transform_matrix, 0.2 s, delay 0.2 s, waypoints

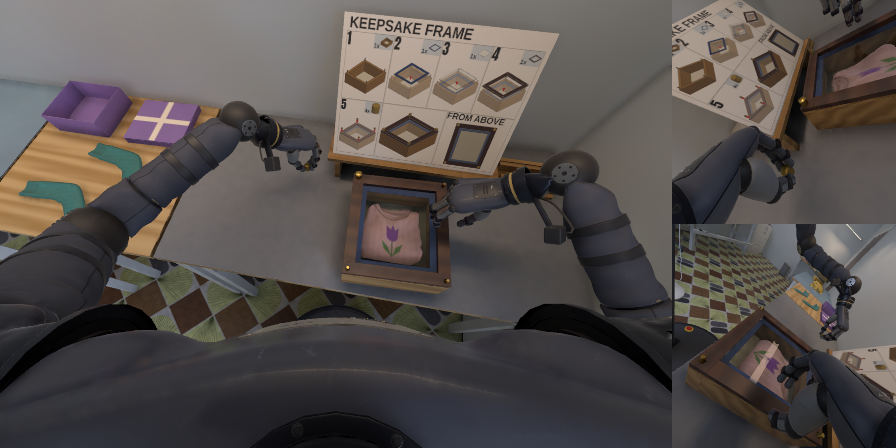R 361 -257 919, 1 5 -100, 13 99 5, 37, tips 15 21 124, 24 73 125, 7 72 125, -10 40 66, -21 39 60. L 536 77 888, 2 -3 -100, -46 89 -3, 7, tips 15 -36 124, 24 -58 125, 6 -59 125, -10 -42 56, -22 -42 51. Base. Head 0 66. Camera 110 0 1468, 41 0 -91, 0 -100 0
right matrix: -0.991 0.134 0.012 0.361 0.134 0.990 0.053 -0.257 -0.005 0.054 -0.999 0.919; gripper: 0.037; thumb: 0.015 0.021 0.124; index: 0.024 0.073 0.125; middle: 0.007 0.072 0.125; ring: -0.010 0.040 0.066; little: -0.021 0.039 0.060
left matrix: -0.888 -0.460 0.016 0.536 -0.460 0.887 -0.030 0.077 -0.001 -0.034 -0.999 0.888; gripper: 0.007; thumb: 0.015 -0.036 0.124; index: 0.024 -0.058 0.125; middle: 0.006 -0.059 0.125; ring: -0.010 -0.042 0.056; little: -0.022 -0.042 0.051
base: 0.000 0.000 0.000
head: -0.001 1.151

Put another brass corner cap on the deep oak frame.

right matrix: -0.991 0.134 0.012 0.361 0.134 0.990 0.053 -0.257 -0.005 0.054 -0.999 0.918; middle: 0.007 0.073 0.125; ring: -0.010 0.040 0.065; little: -0.021 0.039 0.059
left matrix: -0.914 -0.405 0.014 0.491 -0.405 0.914 -0.031 0.062 -0.001 -0.034 -0.999 0.896; gripper: 0.000; thumb: 0.016 -0.050 0.119; index: 0.022 -0.051 0.123; middle: 0.006 -0.053 0.122; ring: -0.010 -0.041 0.058; little: -0.022 -0.042 0.050
head: 0.001 1.150
